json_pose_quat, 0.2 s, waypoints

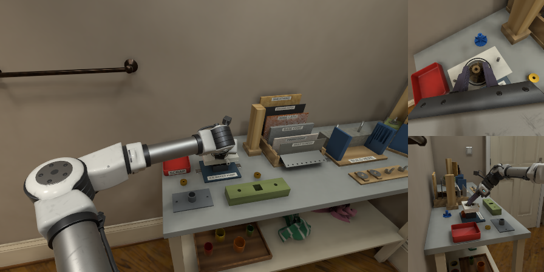R 750 -361 901, 61 -38 -70, -53 -85 0, 31. Camera 250 -40 1342, 75 -38 -54, -45 -89 0
{"arm": {"position": [0.750, -0.361, 0.901], "rotation": [0.108, 0.886, -0.251, 0.374], "gripper": 0.031}}

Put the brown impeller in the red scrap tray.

{"arm": {"position": [0.750, -0.361, 0.900], "gripper": 0.002}}
